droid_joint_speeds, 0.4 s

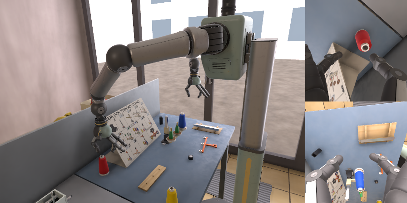R joints 97 67 -124 136 -68 -17 -25, 324 -301 247, 0 0 -100, -100 0 0, 56, tips 0 -38 145, 23 102 129, 0 36 146, -23 103 129. L joints 84 49 -124 75 -52 5 -31, 532 421 135, -1 -1 -100, 87 50 -1, 58, tips 0 38 145, 23 -99 132, 0 -37 146, -23 -102 129. Torso joints 928. Base. Camera -169 1039 701, 51 -80 -33, -85 -52 -5

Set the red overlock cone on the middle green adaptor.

[0.00, 0.00, 0.00, 0.00, 0.00, 0.00, 0.00, 0.55, 0.000, 0.000, 0.000, 0.000, 0.000, 0.000, 0.000, 0.000, 0.000, 0.000, 0.000, 0.000, -0.03, -0.05, -0.01, -0.22, 0.02, 0.10, -0.08, 0.53, 0.000, 0.000, 0.000, 0.000, 0.000, 0.000, 0.000, 0.000, 0.000, 0.000, 0.000, 0.000, 0.000, 0.000, 0.000, 0.000]
